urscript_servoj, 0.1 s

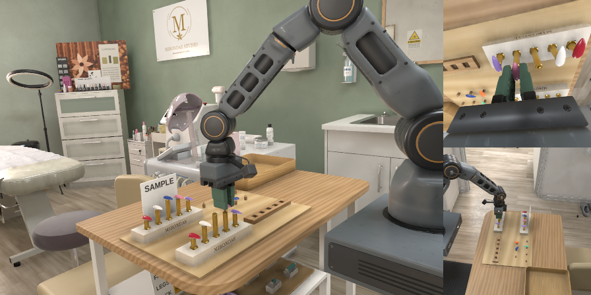R joints -29 28 110 0 42 -154, 436 208 107, -1 -1 -100, -6 100 -1, 12. Torso joints 518. Base. Camera -126 741 391, 71 -68 -19, -70 -71 -5
servoj([-0.5055, 0.4899, 1.9198, -0.0031, 0.7408, -2.6951])
rq_move(222)
set_torso([0.518])
set_base([0.000, 0.000, 0.0000])

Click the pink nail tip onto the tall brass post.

servoj([-0.5054, 0.5117, 1.9267, -0.0033, 0.7117, -2.6950])
rq_move(255)
